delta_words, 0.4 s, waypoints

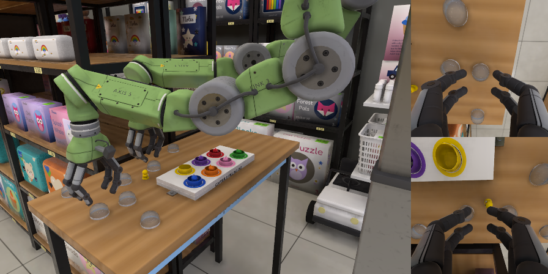R -189 332 796, -3 100 4, -61 1 -79, 27, tips 18 -22 147, 18 21 147, -18 22 147, -18 -22 147. L -268 340 584, 0 100 1, -62 1 -79, 47, tips 18 31 147, 18 -31 146, -18 -31 146, -18 31 147. Base. Camera 403, -1 33 94, 100 2 0

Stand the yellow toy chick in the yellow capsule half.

R left 17 down 15 near 17 tipleft 1 open 1t500500500i500500500m500499500r500500500 L left 3 down 6 near 4 tipaway 0 open 1t500500500i500500500m500500500 B500500500
